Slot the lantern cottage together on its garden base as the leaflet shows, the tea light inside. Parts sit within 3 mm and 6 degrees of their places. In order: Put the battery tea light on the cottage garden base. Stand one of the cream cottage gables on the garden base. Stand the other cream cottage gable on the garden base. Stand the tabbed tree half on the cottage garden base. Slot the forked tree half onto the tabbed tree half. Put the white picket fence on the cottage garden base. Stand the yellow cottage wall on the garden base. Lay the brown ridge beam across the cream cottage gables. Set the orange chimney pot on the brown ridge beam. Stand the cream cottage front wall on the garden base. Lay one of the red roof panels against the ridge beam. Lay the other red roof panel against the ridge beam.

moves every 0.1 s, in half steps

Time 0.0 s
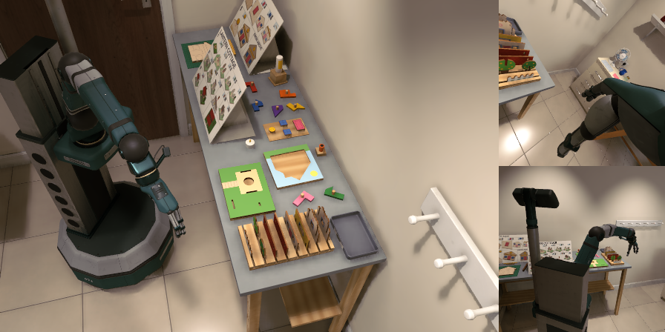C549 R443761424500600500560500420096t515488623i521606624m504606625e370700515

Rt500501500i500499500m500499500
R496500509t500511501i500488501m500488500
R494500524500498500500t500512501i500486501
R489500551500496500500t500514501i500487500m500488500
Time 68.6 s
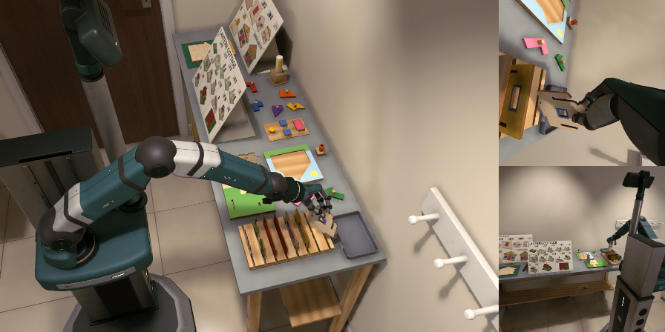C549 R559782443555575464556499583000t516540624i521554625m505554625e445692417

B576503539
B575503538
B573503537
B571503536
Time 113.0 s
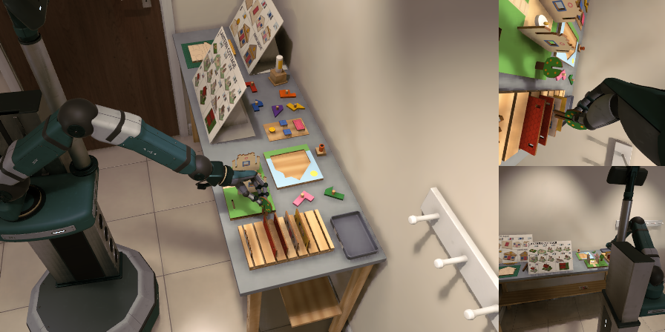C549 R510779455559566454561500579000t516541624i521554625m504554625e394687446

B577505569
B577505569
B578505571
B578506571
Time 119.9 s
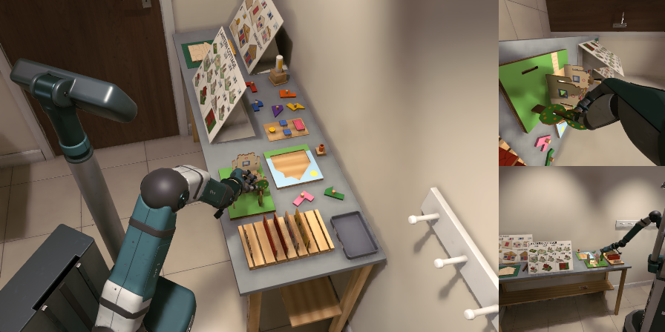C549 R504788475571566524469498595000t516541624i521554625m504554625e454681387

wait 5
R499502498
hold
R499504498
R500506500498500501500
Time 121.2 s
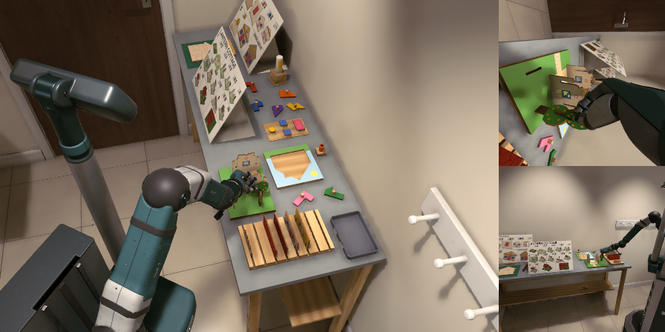C549 R504790475571567524469499595000t516541624i521554625m504554625e455682388

R500508500
R500510500
R499510498
R499512498
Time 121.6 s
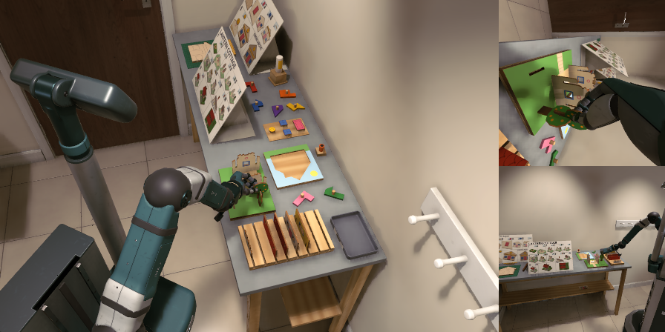C549 R504793475571567524469499595000t516541624i521554625m504554625e455683389

R500512500
R500510500
R500508500
R500508500
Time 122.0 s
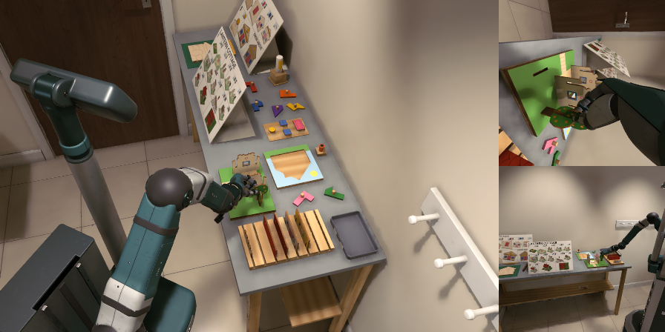C549 R504795475571566524469499595000t516541624i521554625m504554625e456685391

R500508500
R499510498
R499510498
R500510500
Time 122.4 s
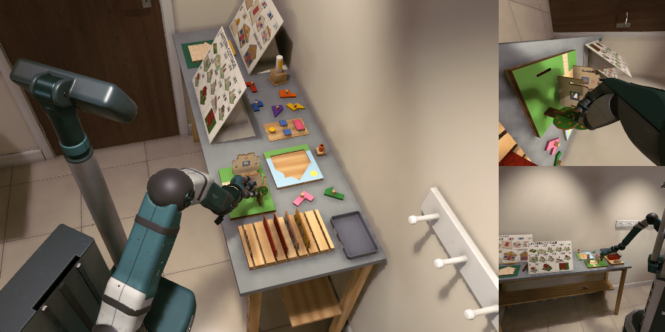C549 R504797475571567524469499595000t516541624i521554625m504554625e456686391

R500510500
R500512500
R499514498
R500514500
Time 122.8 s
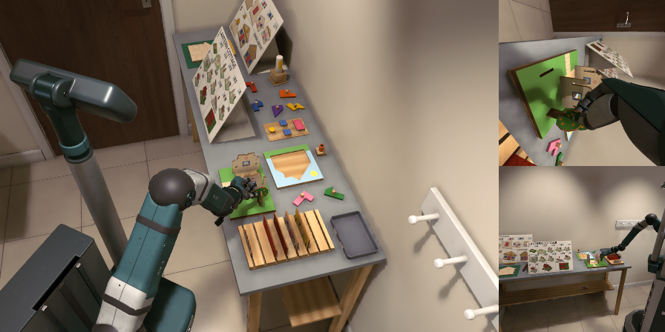C549 R505799475571566524469499595000t516541624i521554625m504554625e457687393

R499514498
R499514498t506532483
R499516498
R500516500
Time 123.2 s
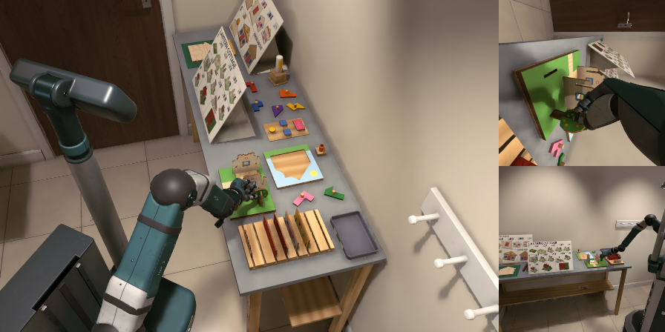C549 R504801475571566524469499595000t516541624i521554625m504554625e458689394

R500514500
hold
Rt505532483
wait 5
Rt503517493i499488495m500494497
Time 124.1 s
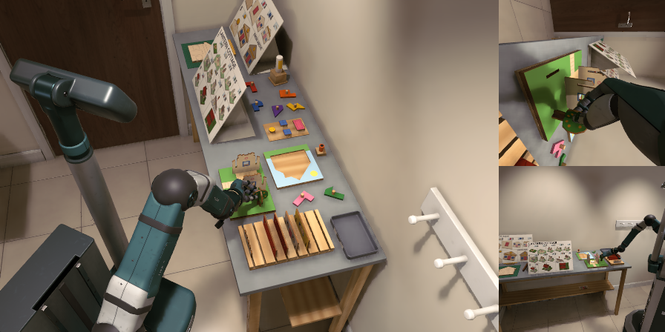C549 R505802475571566524469499595000t516540624i521554625m504554625e458690394

Rt500499500i500499500m500499500
Rt500498500i500502500m500502500
Rt500497500i500504500m500505500
Rt500494500i500508500m500508500
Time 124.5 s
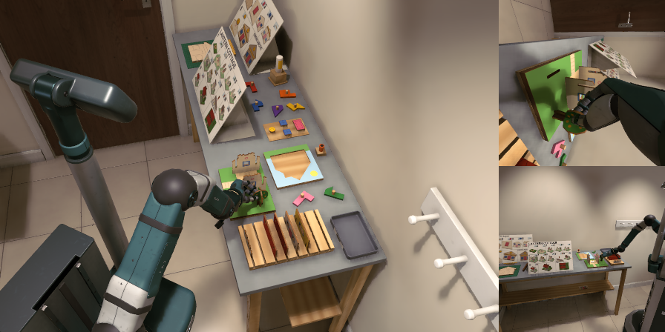C549 R504802475571566524469499595004t515537624i521557625m504556625e458690394

Rt500493500i500508500m500508500
Rt500495500i500504500m500504500
hold
hold
hold
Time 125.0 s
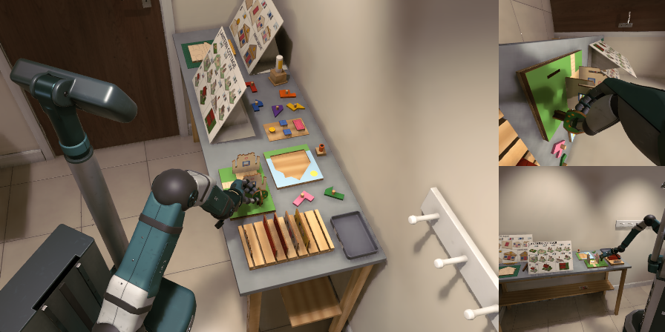C549 R504803475571566524469499595017t515531624i521563625m504563625e458690394

R500492500
R500476500
R499458498501502502500
R499442496501504504500
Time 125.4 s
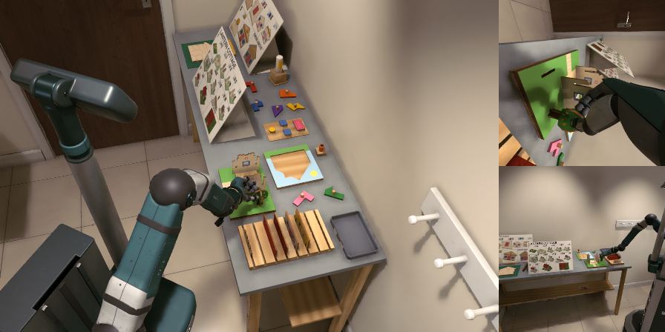C549 R504798475571567524469499595017t515531624i521563625m504563625e457687392

R497448493502508512500
R494466490502514523500
R493488488503518529500
R492498486503522531500
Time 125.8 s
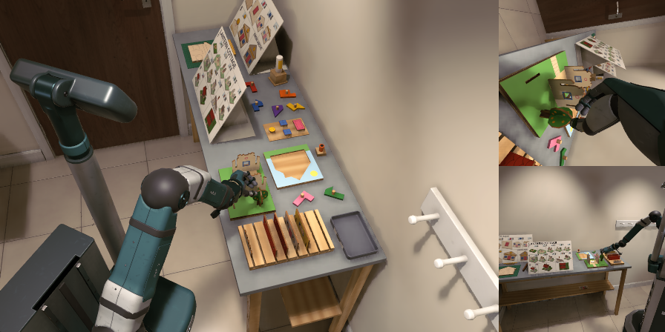C549 R503791473563575519479493597017t515531624i521563625m504563625e455681387

R490500487503522531500
R490500487503522531500
R492502486505524530500
R492504484505524528500
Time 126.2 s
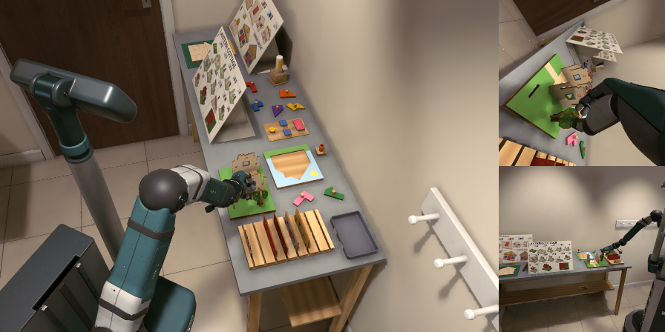C549 R501792470547587512497487599017t515531624i521563625m504563625e454679385

R492502484502522527500
R492502486502522527500
R494502490502522523500
R495502491503518518500
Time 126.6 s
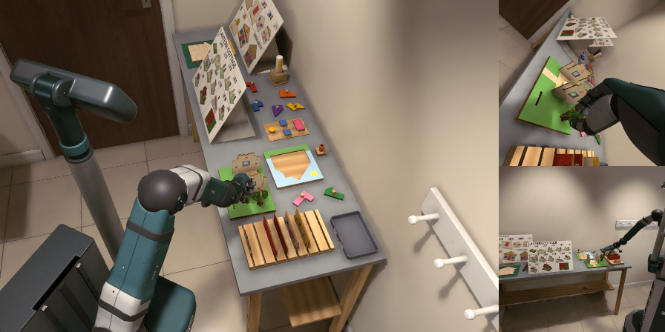C549 R498793467532595508516487598017t515531624i521563625m504563625e454678384

R497500493501512513500
R498500494501508508500
hold
R499500498501502502500
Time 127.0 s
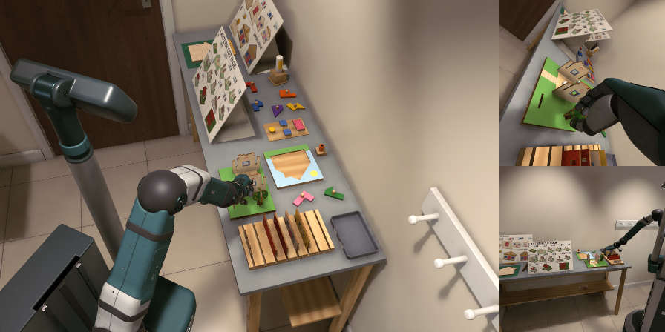C549 R498793466526596507523487596017t515531624i521563625m504563625e454678383

hold
hold
R500500500
B498500497
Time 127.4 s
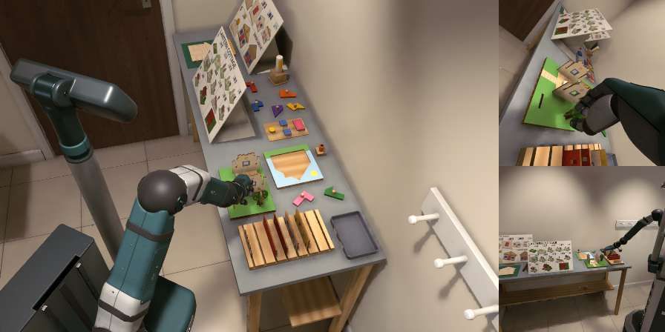C549 R497793466525597507523487596017t515531624i521563625m504563625e454678383

B492500489
B483500477
R500500500 B474501465
B465501453
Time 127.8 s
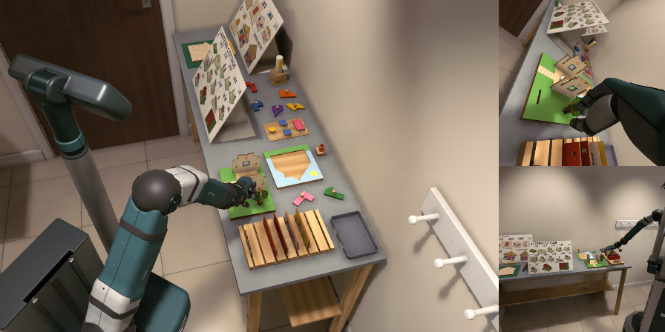C549 R500793463526597505531487594017t515531624i521563625m504563625e451678384

B458502444
B451503436
R499500498 B446503428
R501500497 B442504425
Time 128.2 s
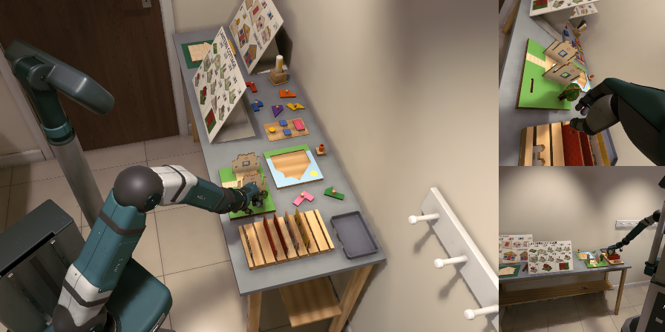C549 R503793455526597500548487587017t515531624i521563625m504563625e442678386

B439504420
B438505418
B440505420
B442504423
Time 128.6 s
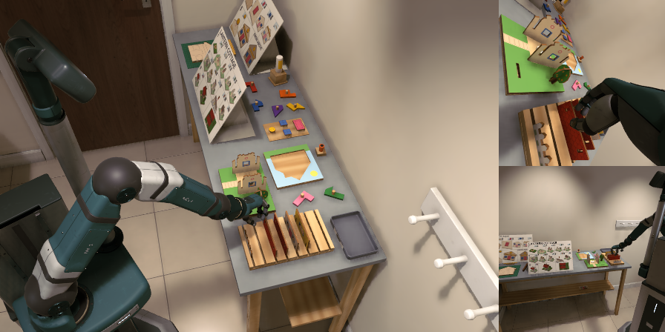C549 R506793443525597494567487573017t515531624i521563625m504563625e430678391

B445504429
B449503434
B455503442
R502500501 B463502451
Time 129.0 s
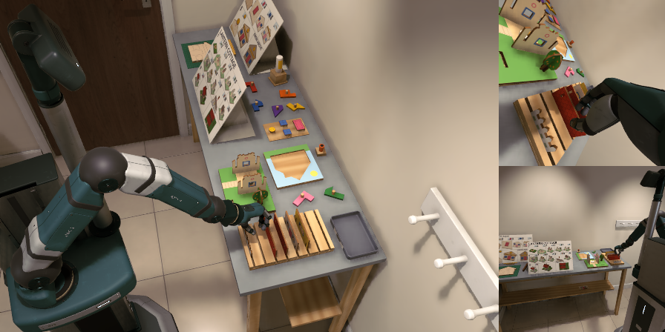C549 R506793435524596489580487559017t515531624i521563625m504563625e421678398

B471502462
B480501474
B489501487
R499500502
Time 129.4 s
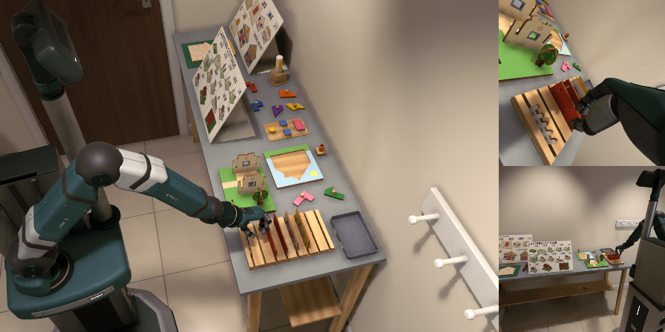C549 R506793433523597488583487554017t515531624i521563625m504563625e418678402

hold
hold
hold
R497504501504504502500t500503500i500499500 B500500500
